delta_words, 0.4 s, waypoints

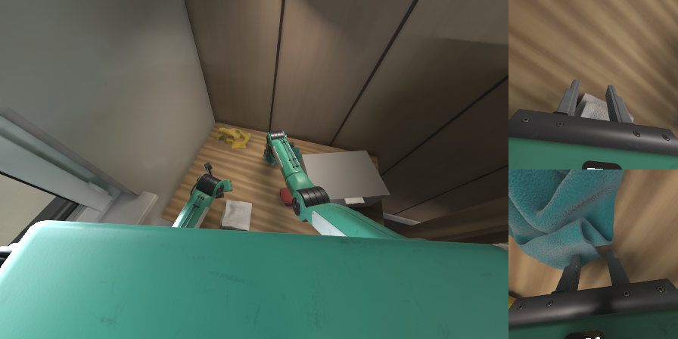R 98 808 566, -2 99 10, 30 10 -95, 39. L -146 742 351, 7 92 37, 98 -13 14, 40. Base. Head 3 58. Camera 1638, 0 85 53, 100 0 0

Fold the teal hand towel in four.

R left 1 down 10 near 6 open 3 L right 0 E499500
